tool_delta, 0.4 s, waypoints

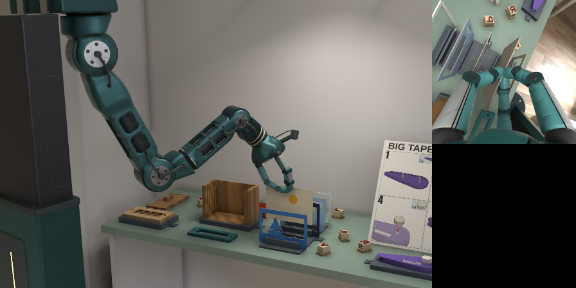R 187 483 1563, 46 84 -29, -49 -3 -87, 0, tips 0 -9 153, 5 3 151, -6 3 150. Camera 642, -1 22 98, 100 2 0

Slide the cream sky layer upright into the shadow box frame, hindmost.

R503483413501500500539t500532476i468480469m530481471
